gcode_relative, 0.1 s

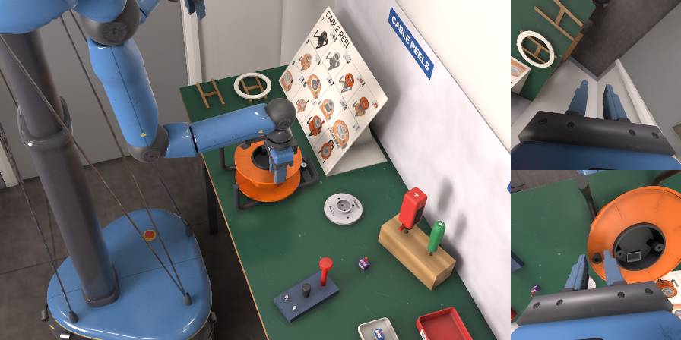R 427 -228 126, 0 0 -100, 1 100 0, 30. L 376 398 209, 12 7 -99, -52 85 0, 30. Base. Camera 20 -1293 1496, 20 61 -77, 95 -31 0

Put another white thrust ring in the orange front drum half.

T1 G91 G1 X-5.2 Y-16.0 Z8.5 A-0.1 B-0.5 C-3.3 S30.3
T2 G91 G1 X11.5 Y-11.7 Z-14.5 A-0.2 B0.7 C-2.5 S30.0
